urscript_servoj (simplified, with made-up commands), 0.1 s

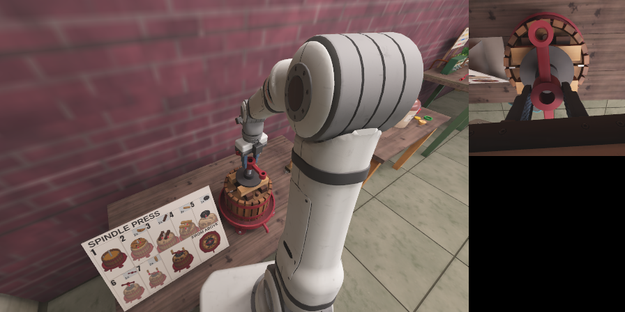R joints 0 10 118 0 52 -25, 484 2 331, 0 0 -100, 43 -90 0, 43. Torso joints 537. Base. Camera 6 138 833, 72 -11 -69, -15 -99 0
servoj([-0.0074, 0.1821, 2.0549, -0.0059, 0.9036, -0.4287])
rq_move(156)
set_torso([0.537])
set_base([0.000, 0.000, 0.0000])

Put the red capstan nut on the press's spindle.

servoj([-0.0078, 0.1877, 2.0583, -0.0061, 0.8946, -0.4281])
rq_move(179)
